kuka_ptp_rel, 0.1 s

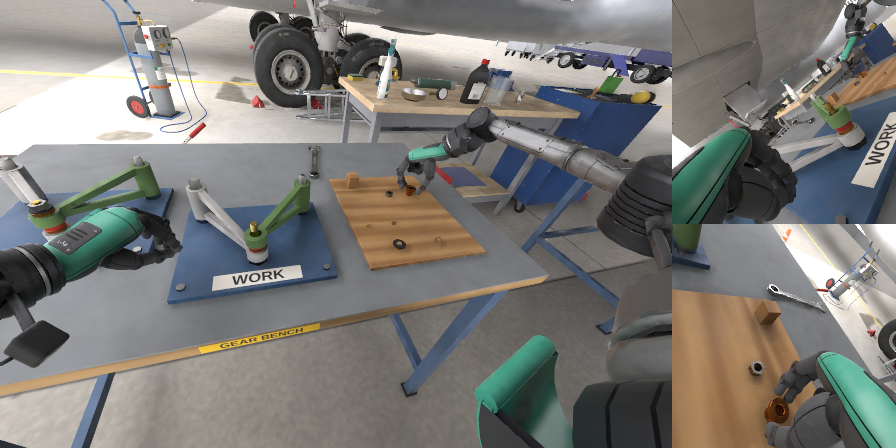R joints 120 76 -116 60 125 -58 -49, 562 -566 28, 0 0 -100, 92 39 0, 30, tips 15 24 125, 23 69 125, 6 68 125, -10 40 66, -22 39 60. L joints -66 125 63 119 -12 -10 102, 532 10 56, 36 -47 -80, -48 65 -60, 0, tips 15 -41 123, 21 -51 125, 4 -50 125, -12 -51 122, -27 -53 110. Torso joints 179. Base. Head -31 30. Camera 169 -47 372, 63 -45 -64, -51 -86 11

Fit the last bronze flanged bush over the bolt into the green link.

R: PTP_REL {A1 0.03, A2 0.12, A3 0.00, A4 0.20, A5 -0.10, A6 0.06, A7 0.08}
R: GRIP(21.8)
R: SET_thumb({thumb_x 0.0, thumb_y 1.6, thumb_z 0.0})
R: SET_index({index_x 0.0, index_y -1.3, index_z 0.0})
R: SET_middle({middle_x 0.0, middle_y -1.6, middle_z 0.0})
